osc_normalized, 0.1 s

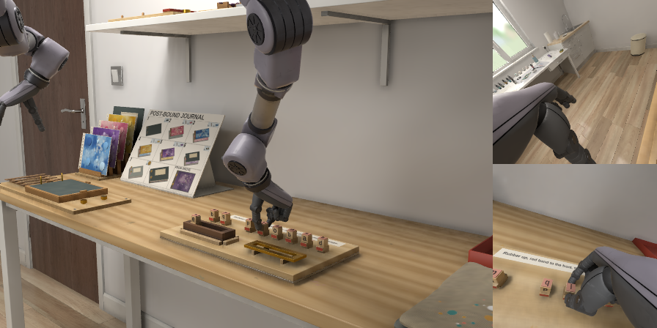R 191 -404 49, 29 9 -95, 27 -96 -1, 7, tips 15 30 124, 22 60 126, 5 44 74, -11 40 66, -27 37 59. L 578 177 257, 16 -2 -99, -1 -100 2, 96, tips 15 12 123, 26 -105 124, 5 -106 125, -16 -106 122, -40 -102 103. Camera -960 -29 406, 95 -27 -17, -27 -96 0

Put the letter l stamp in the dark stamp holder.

[0.000, 0.000, 0.000, 0.000, 0.000, 0.000, 0.97, 0.000, 0.000, 0.000, -0.001, -0.009, 0.000, 0.000, 0.000, 0.000, 0.000, 0.000, 0.000, 0.000, 0.000, 0.000, 0.000, 0.000, 0.000, 0.000, 0.000, 0.000, -1.00, 0.000, 0.000, 0.000, 0.000, 0.000, 0.000, 0.000, 0.000, 0.000, 0.000, 0.000, 0.000, 0.000, 0.000, 0.000]
